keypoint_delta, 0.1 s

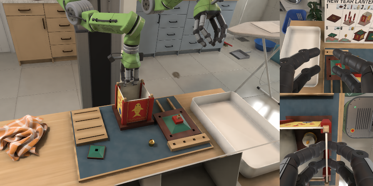R -5 518 787, 0 100 1, -35 -1 94, 0, tips 18 -6 146, 18 7 146, -18 6 146, -18 -6 146. L 283 288 746, 21 76 -61, -94 0 -33, 22, tips 18 18 146, 18 -19 146, -18 -19 146, -18 19 146. Base. Camera 679, 5 59 81, 100 -8 0

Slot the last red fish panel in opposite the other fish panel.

R500513500500499499500499499t500521487i500468479m500468479r500532479 L500500500500500500500500500t500500500i500500500m500500500r500500500 B500500500
